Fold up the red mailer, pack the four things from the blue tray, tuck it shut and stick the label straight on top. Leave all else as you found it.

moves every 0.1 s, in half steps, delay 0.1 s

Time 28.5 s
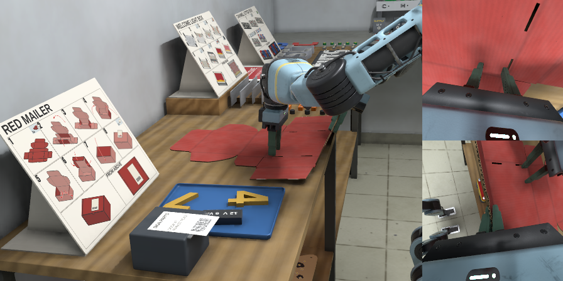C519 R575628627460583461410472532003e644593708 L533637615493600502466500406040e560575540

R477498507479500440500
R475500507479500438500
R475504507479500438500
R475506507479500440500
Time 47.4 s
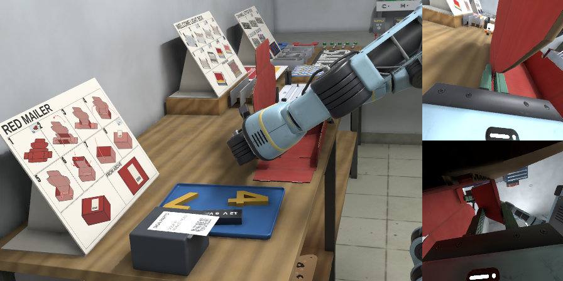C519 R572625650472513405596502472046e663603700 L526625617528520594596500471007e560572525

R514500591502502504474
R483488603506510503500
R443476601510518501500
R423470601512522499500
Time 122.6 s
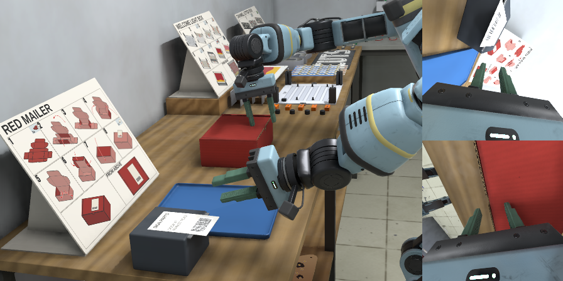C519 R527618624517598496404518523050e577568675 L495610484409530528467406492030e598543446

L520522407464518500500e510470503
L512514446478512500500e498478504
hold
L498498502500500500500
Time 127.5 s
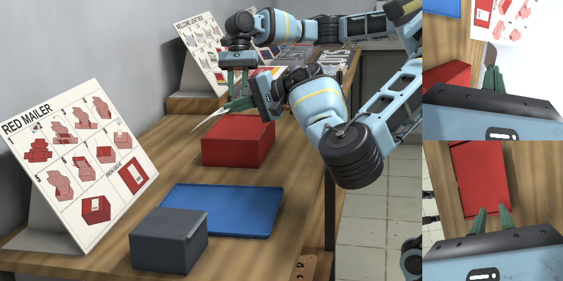C519 R511603649490591460404502527028e588568696 L503593582409533527469405509000e552597497

L538500623e471526638
L536500623e481518637
L536498623e493510634
L533514611e505510614
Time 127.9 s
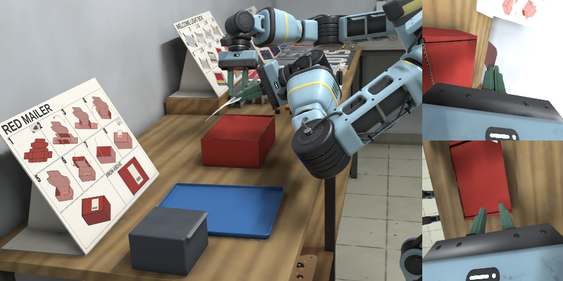C519 R511604649490591460404502527028e588568696 L510593608411536527466407510000e548601526

L529538595e516514589
L519538560
L509516525
hold
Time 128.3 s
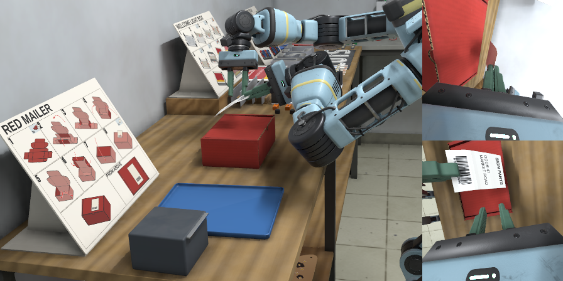C519 R511603650490591459404502527028e588568696 L516598625410535527466406510000e551603539

hold
hold
hold
hold
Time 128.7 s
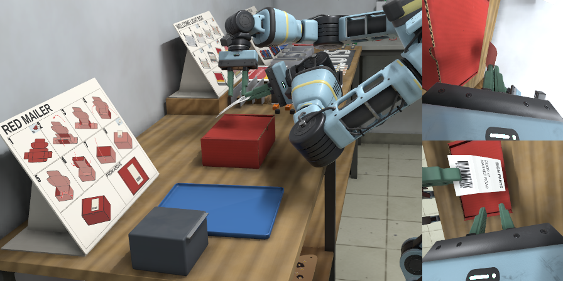C519 R511603649490591459404502527028e588568696 L516598625411535527466406510000e551603539

L500502498
hold
hold
L496512502
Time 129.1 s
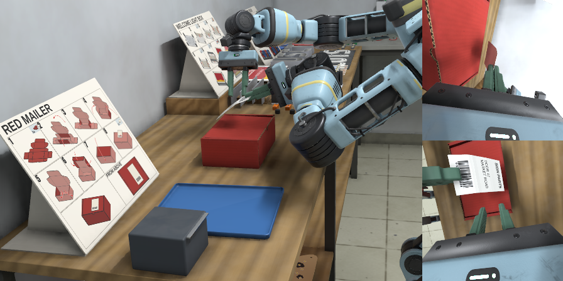C519 R511604649490591459404502527028e588568696 L516599625411535527466407510000e551603539

L496526502
L504530500
R499500494 L514528498
R494504466e490496487 L518528496
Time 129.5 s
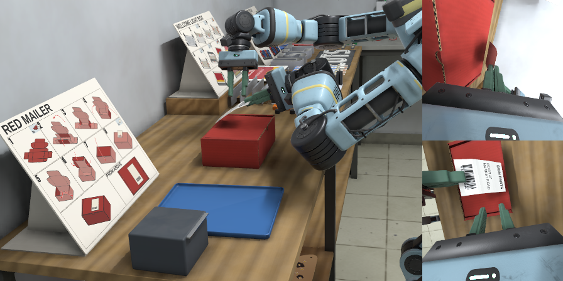C519 R510604649490591459404502527028e587568696 L516604625411536527466407510000e552606537

R489508437e481498470 L517530494
R487512423500502500500e475504461 L513530494
R488518425e477508458 L512528497
R492538445e484518466 L510532499
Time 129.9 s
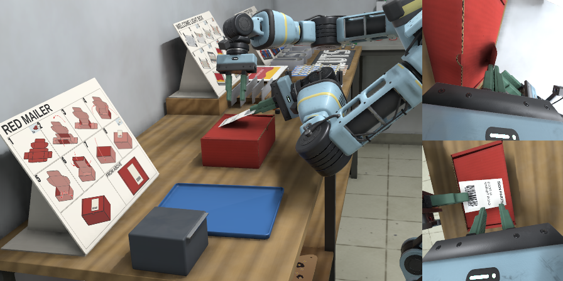C519 R508606636490591460404501528028e583568688 L519610624411535527466406510000e555609536

R494552464e493524477 L508530499
R498550482 L504520498
R499538494 L500506500500500500514
R500530500 L500496500
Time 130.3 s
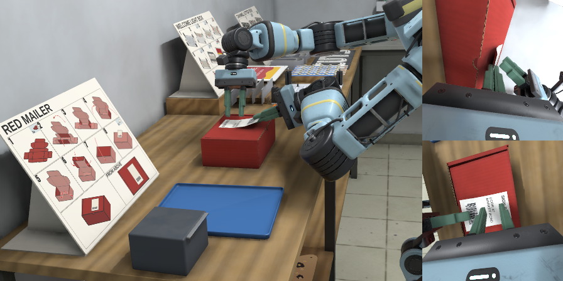C519 R507615630490591460404502528028e582573685 L521615624411535527466406510000e556610535

R500528500 L500492500
R500518500 L500492500
L504496500
L517494494
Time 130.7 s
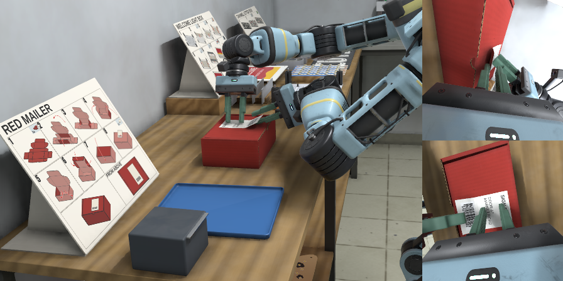C519 R507618630489591459404501528028e582574684 L521614624410535527466406510014e556610535

L531488490
L539484488
L535484488
L521490494
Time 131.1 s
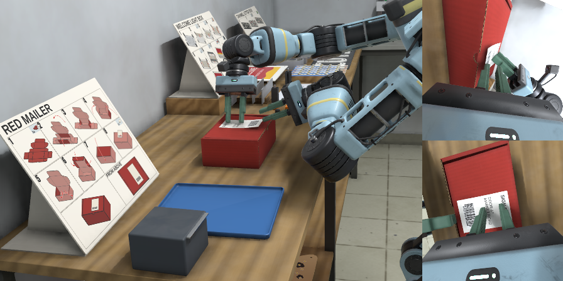C519 R507618630489591459404501528028e582574684 L528611622411535527466406510014e557612535

hold
hold
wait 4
L496502502
hold
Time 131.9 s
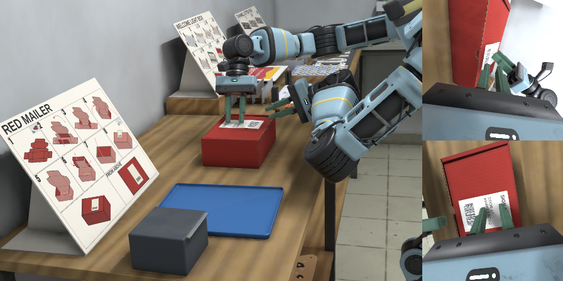C519 R507618630489591459404501528028e582574684 L530610621410535527466406510014e557612536

hold
hold
R504496500 L483480478497500492536e482484486
R514480498 L467458455496500486500
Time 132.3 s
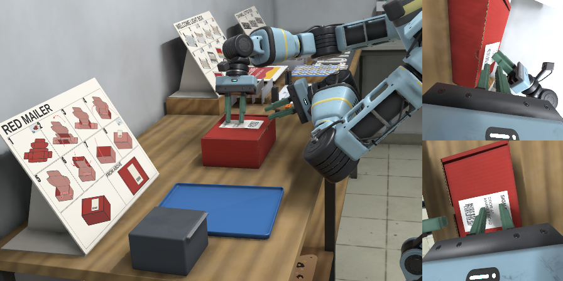C519 R507618630489591460404501528028e582574685 L529609620411537527464407510014e556611535

R535474490 L460448446494500483500
R555482486 L464452446494500483500
R547504489 L464450448494500485500
R527522493 L464456450496500484500
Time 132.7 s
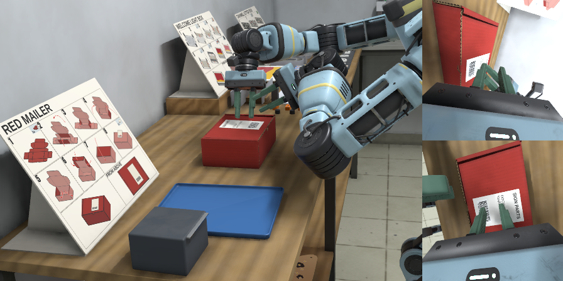C519 R516615627489591460404501528028e586575690 L520598608417549525453413514041e550605527

R512530497 L476472468497500490500
R504526498
R500514500 L500498500
hold
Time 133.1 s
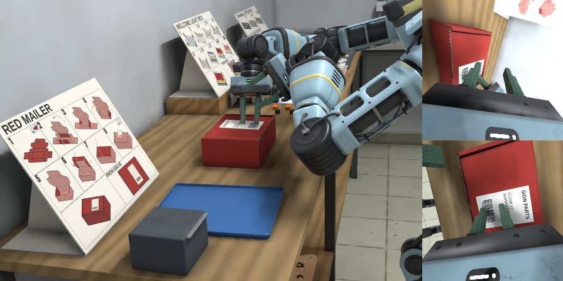C519 R517618627489591459404501528028e587577691 L518594604419553525449415515050e549602525

hold
R503474508e499480508 L488496469500500500540
R508438517500500498540e500464518 L479490438
R516422536500500500540e512462533 L477486424
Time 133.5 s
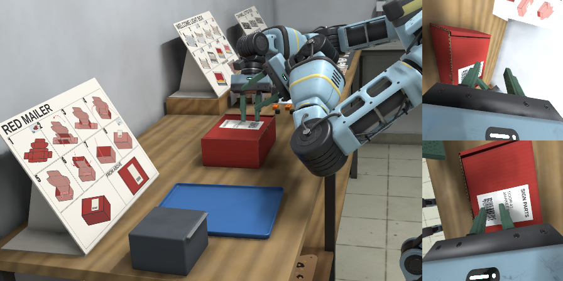C519 R518610629489591459404501528039e587573693 L515593596419553525449415515074e549602518

R528436555500500500540e525472545 L480486426
R534448571500500500540 L480484428
R537456576500500498529 L480486432
R537458576 L487492457
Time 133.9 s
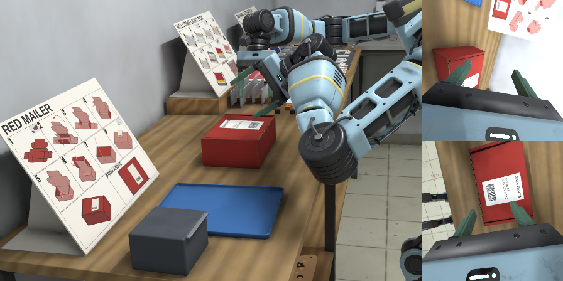C519 R525600642489591459404501528089e594569704 L511590582419553525449415515090e551599502

R534462571 L494498485
R521478544
R508492515
hold
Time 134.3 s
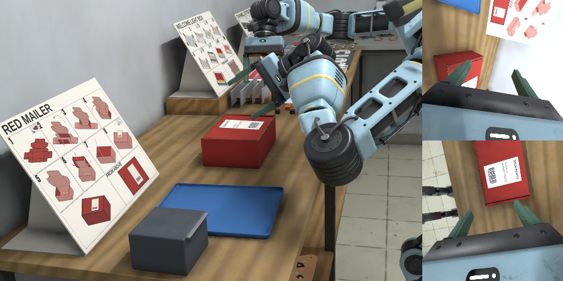C519 R530595652489591459404502528090e600567710 L510589581419553525449415515090e551598500

hold
hold
hold
L502500500
